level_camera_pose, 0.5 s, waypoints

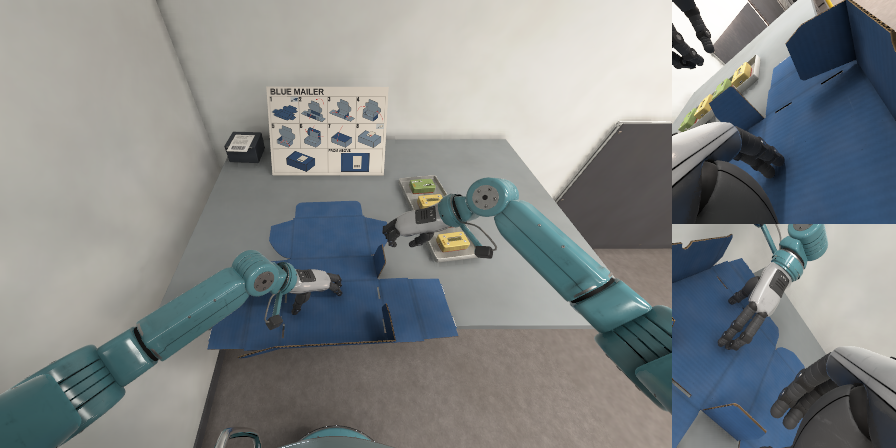R 159 506 397, -4 97 26, -99 -6 9, 28, tips 15 25 124, 21 68 125, 4 69 125. L -46 629 310, 2 100 3, -89 3 -45, 96, tips 15 13 123, 22 -105 124, 5 -103 125. Base. Head 0 48. Camera 644, 0 74 67, 100 0 0
R540626349496597526401494509028t500500500i500500500m500500500 L488657328502600503411503455096t500500500i500500500m500500500 B500500500 E500500

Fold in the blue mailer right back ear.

R529634351499594534400500497028t500499500m500500501 L488661327499600499411498455096t500499500i499500500m498490500 E501501
